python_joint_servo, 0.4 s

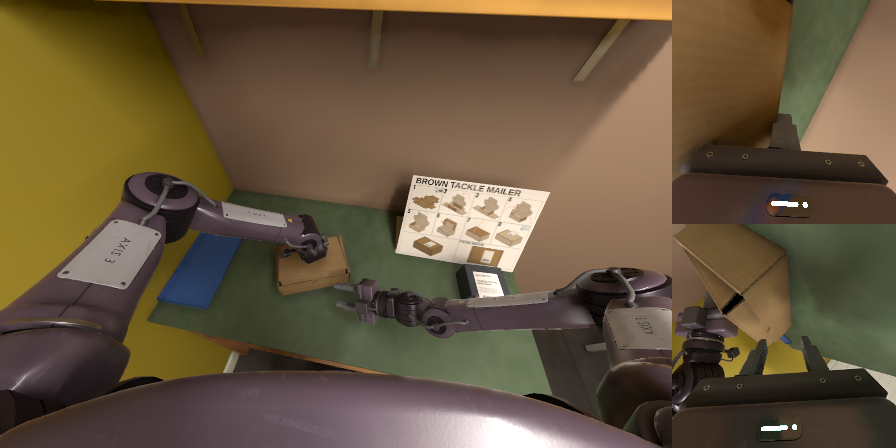R joints 57 46 -124 102 21 4 -3, 380 -1 88, 31 84 -44, -68 -13 -72, 48. L joints 80 16 -126 82 -40 -47 79, 591 108 83, 67 15 -72, 69 23 69, 0. Torso joints 905. Base. Head 2 52. Camera 132 1 759, 61 2 -79, 4 -100 0
right.servo_j([1.000, 0.796, -2.156, 1.774, 0.360, 0.065, -0.045])
right.gripper.move(0.048)
left.servo_j([1.396, 0.281, -2.201, 1.427, -0.694, -0.824, 1.384])
left.gripper.move(0.000)
torso.move(0.905)
base.move(0.000, 0.000, 0.000)
head.move(0.036, 0.906)

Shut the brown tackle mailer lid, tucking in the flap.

right.servo_j([0.891, 1.071, -2.135, 1.877, 0.463, 0.148, -0.236])
left.servo_j([1.355, 0.234, -2.295, 1.432, -0.559, -1.074, 1.388])
head.move(0.037, 0.906)
